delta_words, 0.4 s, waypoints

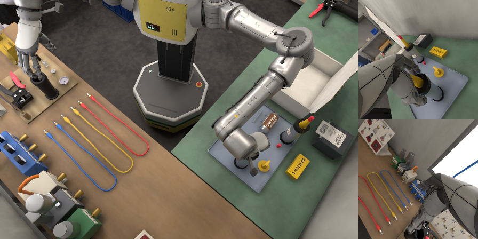R -440 699 525, 0 100 0, -29 0 -96, 104, tips 9 -10 133, 25 112 135, 7 113 135, -11 113 131. L 308 893 264, 0 100 0, -88 0 -48, 69, tips 12 -8 134, 26 -93 135, 7 -94 135, -11 -44 71. Base. Camera 1057, 3 91 41, 100 -3 0

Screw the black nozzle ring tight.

R near 1 L right 0 tipaway 0 close 13t501492500i499508500m500507500r500500500 B500500500
